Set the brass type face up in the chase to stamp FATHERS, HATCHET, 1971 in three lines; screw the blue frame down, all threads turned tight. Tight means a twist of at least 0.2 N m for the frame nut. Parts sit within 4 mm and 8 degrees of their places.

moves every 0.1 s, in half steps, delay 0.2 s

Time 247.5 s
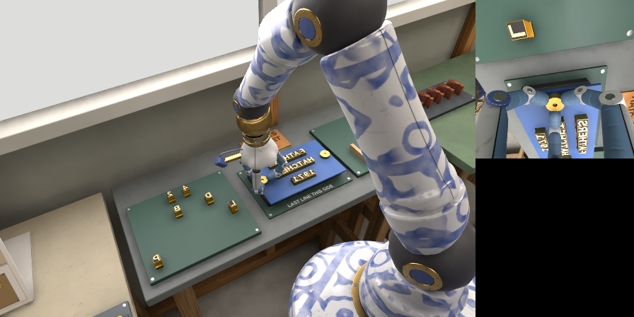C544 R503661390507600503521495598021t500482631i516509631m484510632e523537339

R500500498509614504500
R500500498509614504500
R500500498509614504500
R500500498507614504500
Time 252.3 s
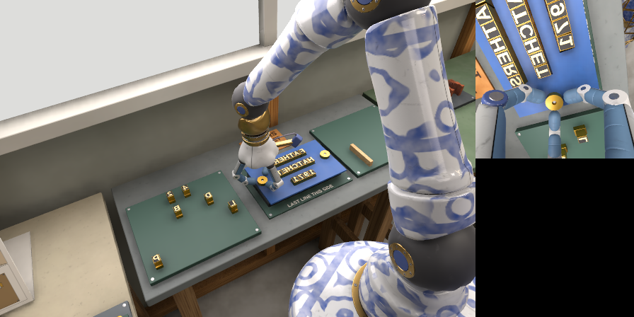C544 R503660390508600504473506404031t500477633i520511633m480511632e540537352

R500502500493386496500
R500506500492394498500
R500504500494432499500
R500500500498474500500
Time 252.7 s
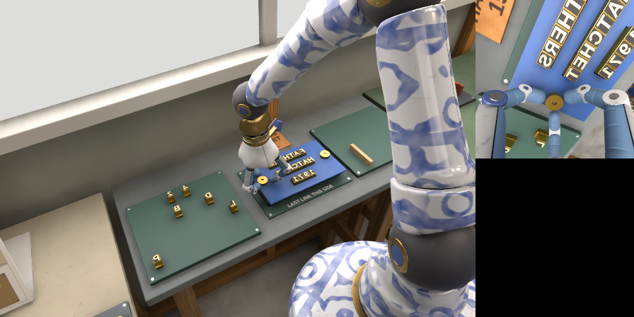C544 R503660390508600504553499415031t500477633i520511633m480511632e545539356

hold
hold
R502500500t500503500i497499500m502499500
R502500500500502500500t500505500i495498500m504498500
Rt500505500m504498500
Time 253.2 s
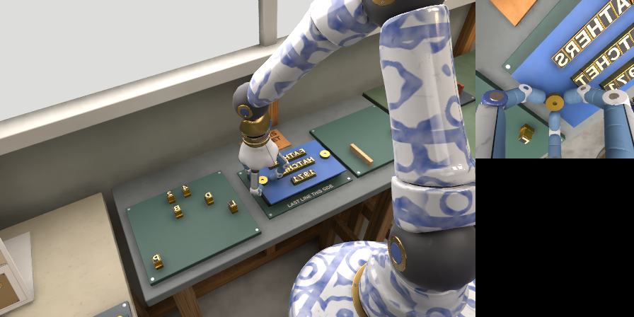C544 R503660390507600504569498428031t500477633i520511633m480511632e547540358

R500500500500502500500t500500499i499499499m501500499
Rt500502497i497498497m503498497
R500500500500510500500t500504496i494496495m506497495
R500500500504546501500t500506497i493496495m507496496
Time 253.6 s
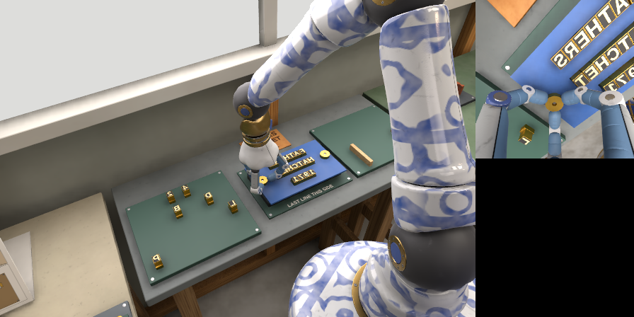C544 R503661390507600504568498427024t500480633i517510633m483510632e547540358

R500500500508586502500t500504498i495497497m505497498
R500498500509606504500
R500498500509612504500t500505498i494497498
R500500500509614504500i493497497m506496497
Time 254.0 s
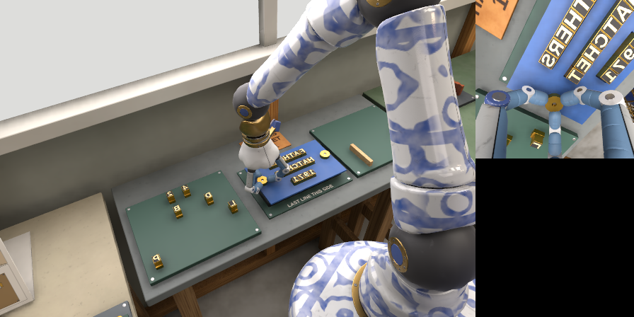C544 R503661390508600504541500409021t500481632i516509631m485509631e544539356

R500500500509614504500t500506497m507495496
R502500500507614504500i493496496
R502500500507614504500
R502500500510614502500m507495495
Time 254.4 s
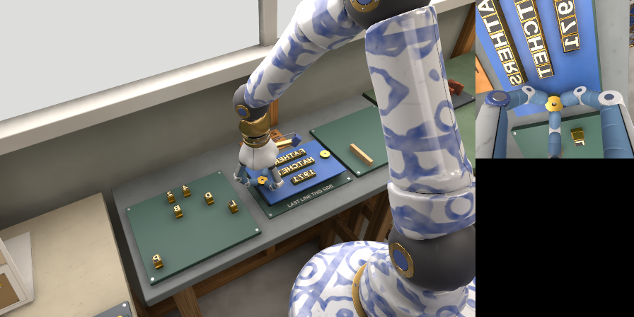C544 R503661390507600504460507409021t500481632i515509631m484509631e539537352

R500500500510614502500
R502500500509614504500
R502500500509614504500
R502500500509614504500
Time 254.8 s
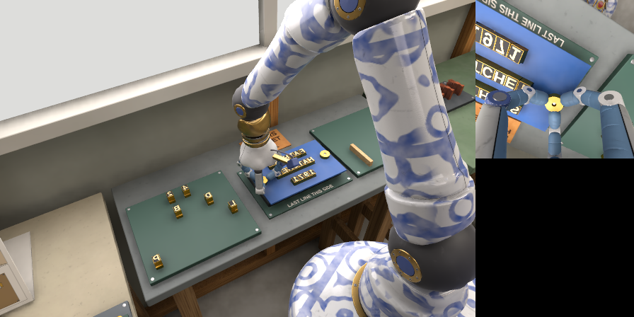C544 R503661390508600504406509468021t500481632i515509631m484509631e534537348

R502500498509614504500
R502500498507614504500
R502500498507614504500
R502500498510614502500
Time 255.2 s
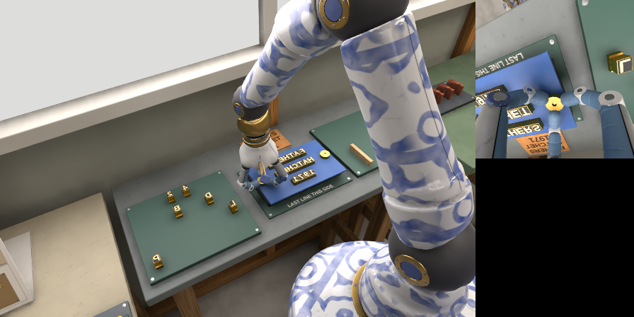C544 R503661390507600504413504550021t500482632i515509631m484509631e530537344

R502500498510614502500
R500500498509614504500
R500500498509614504500
R500500498509612504500
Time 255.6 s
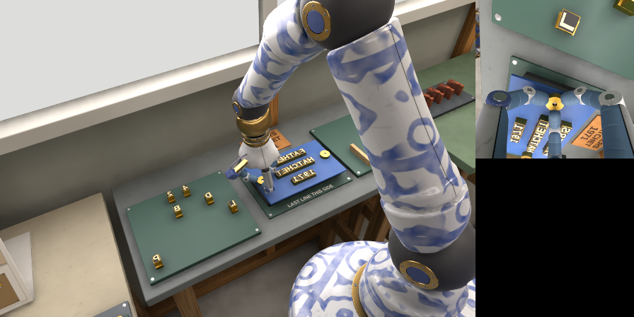C544 R503661390508600504469499595020t500482632i516509632m484509631e525537341

R500500498507612504500
R500500498507614504500
R500500498510616502500
R500500498510614502500
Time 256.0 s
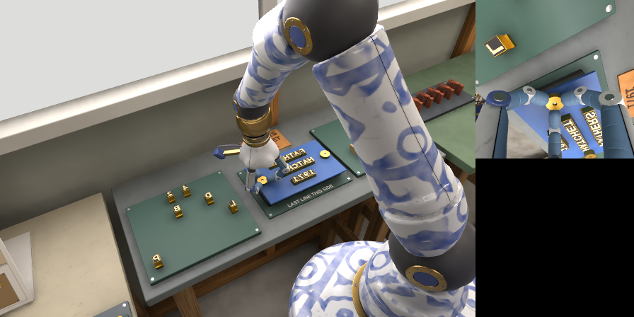C544 R503661390507600504558493581020t500482632i516509632m485509631e520538337

R500502500509614504500
R500502500509614504500
R500500500510612502500
R500500500510612502500
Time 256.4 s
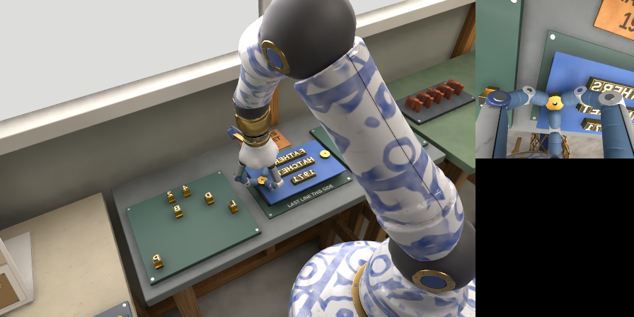C544 R503661390507600503599492509020t500482632i516509632m485509630e513540332

R500500500509614504500
R500502500509614504500
R500502500509606504500
R500502500506568501500
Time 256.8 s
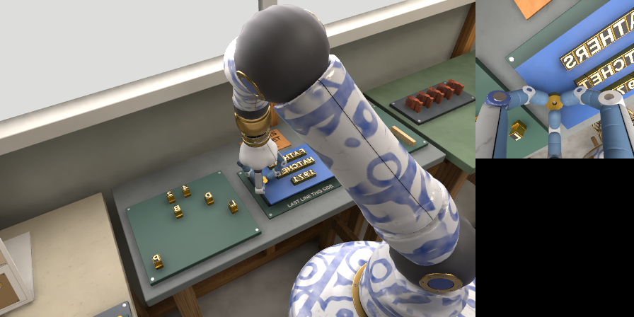C544 R503660390507600503574497433020t500481632i516509632m485508630e506544327

hold
hold
hold
R502498500t500503498i496498498m504498498
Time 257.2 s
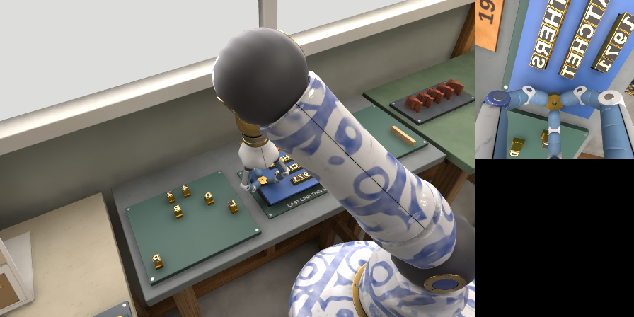C544 R503660390507600503531501405020t500481632i515509632m485508630e501547324

R502496500t500501500i499500500m501500500
Rt500499500i501500500m499500500
R500498500500490500500t500498500i502501500m499501499
R500500500496450499500t500497500i503501500m498501500
R500500500493408496500t500496500i504502500m497502500
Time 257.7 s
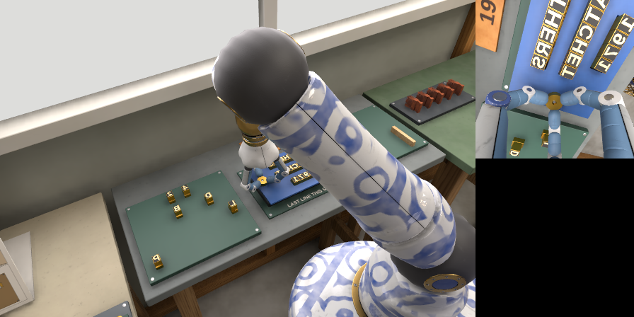C544 R503660390508600504532501405021t500481633i515509632m484509631e501547324

R502498500491386496500m498501501
R500498500491380496500m498501501
R500500500491380496500i501501501m499501501
R500500500491380496500m499501501
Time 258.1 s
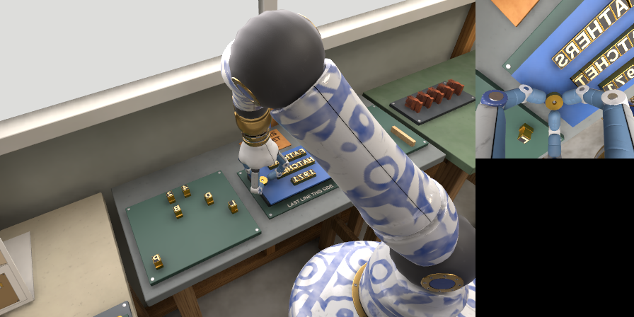C544 R503660390508600503577496437028t500477632i519510632m482510631e507544327

R500498500491382496500m499501501
R500498500491380496500m499501501
R500500500490380498500
R500500500488382498500
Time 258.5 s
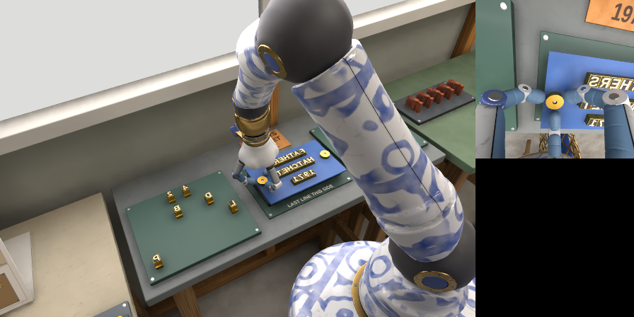C544 R503660390508600504598491520030t500476632i520511633m481511632e514540332

R502500500491382496500
R500500500491382496500
R500500500491380496500
R500500500489380496500
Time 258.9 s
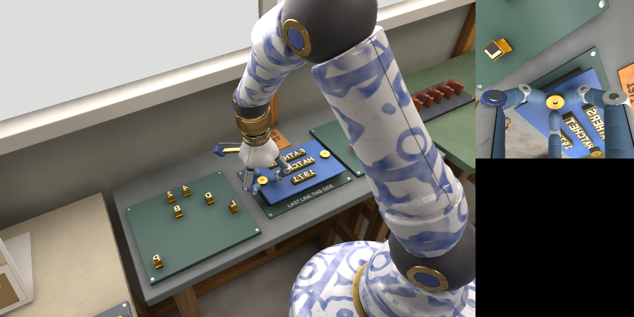C544 R503660390508600504546493588031t500476632i520511633m480512632e520538337

R500498500489380496500
R500498500491378496500
R500500500491380496500
R502500500491382496500
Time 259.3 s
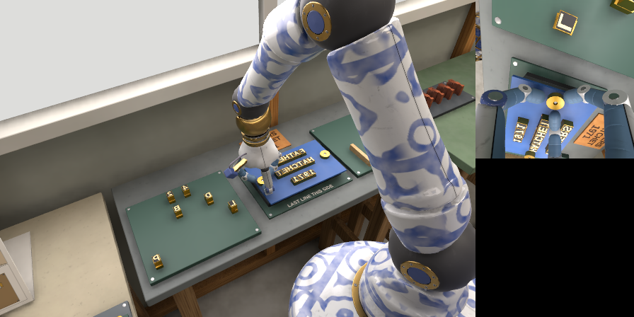C544 R503660390508600504461500592031t500476632i520511633m480512632e526537341

R500500500489380496500
R500500500489380496500
R500500500491380496500
R500500500490380498500
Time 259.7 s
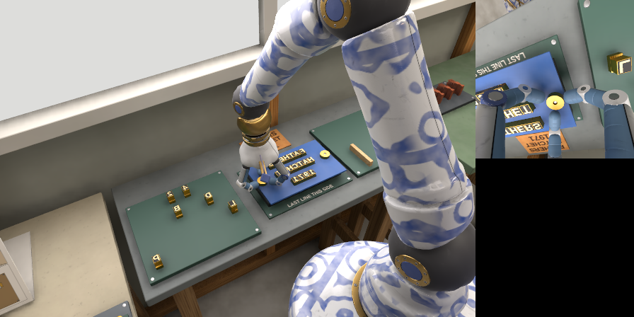C544 R503660390508600504408505539031t500476632i520511633m480512632e531536345

R500500500491382496500
R500500500491380496500
R500500500491378496500
R502500500491378496500
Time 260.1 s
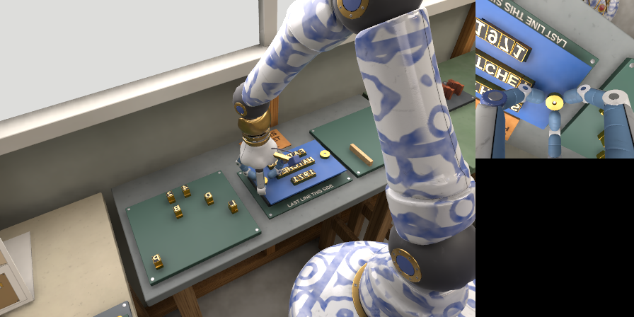C544 R503660390508600504417509445031t500476632i520511633m480512632e536537349

R502500500491380496500
R500500500491380496500
R500502500491380496500
R500504500491390496500
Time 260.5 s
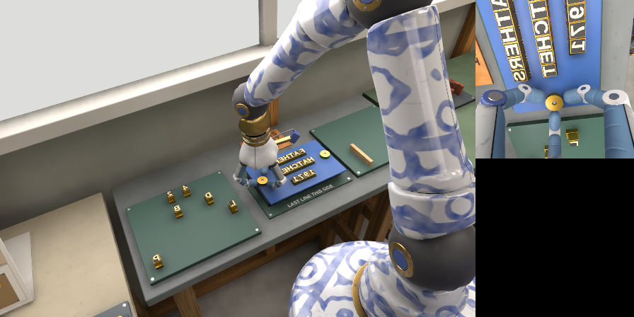C544 R504660390508600504491505400031t500476632i520511633m480512632e541538353

R500504500494428499500
hold
R500500498500496500500
R500500500
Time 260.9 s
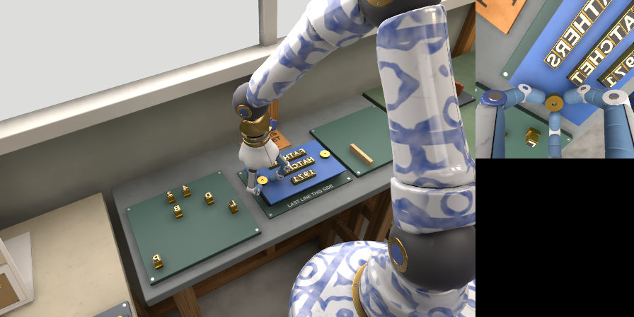C544 R504661390508600504558499419031t500476632i520511633m480512632e546539357

Rt500503500i497499500m502499500
Rt500505500i496498500m504498500
Rt500505500i496497500
R500500500500502500500t500504500i497498500m503498500
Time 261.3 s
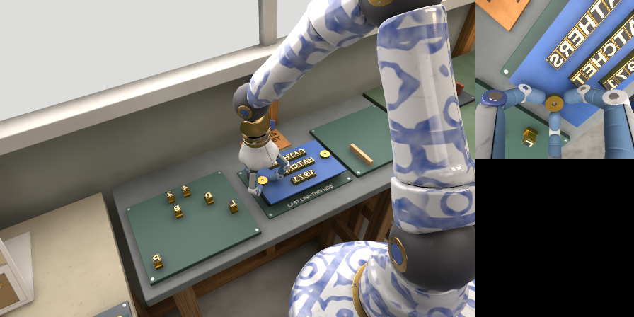C544 R504661390508600504562498422030t500477632i519511633m480511632e546539357

Rt500501499i497498498m502498498
R500500498500502500500t500503497i494497495m505496496
R500500500500510500500t500505496i491495494m508495494
R500498500504548501500i492496495
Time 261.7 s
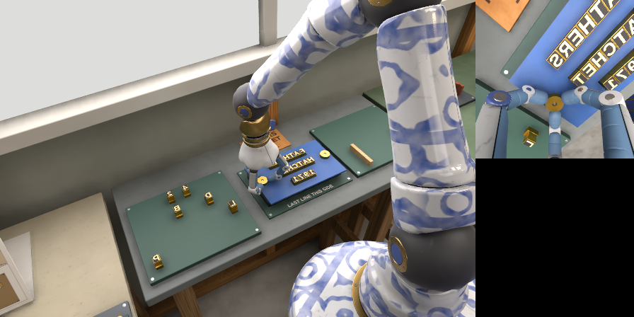C544 R503661390508600504562498421023t500480633i517510633m483510633e546539357

R500498500507590504500t500506497i492495496m508495496
R500498500509614504500
R500498500509620504500
R500500500509620504500m508495495
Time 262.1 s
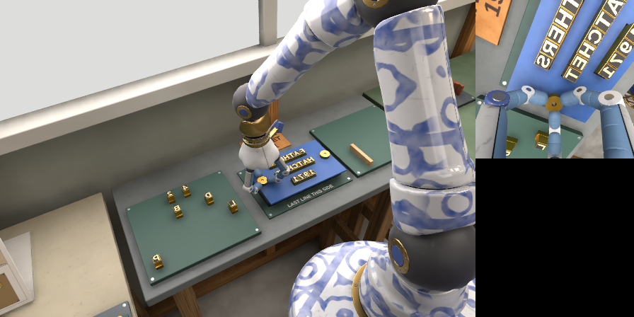C544 R504661390508600504532501405021t500481632i515509631m484509632e544539355

R500500500509620504500
R500500500509622504500
R502500500510620502500
R502500500510618502500
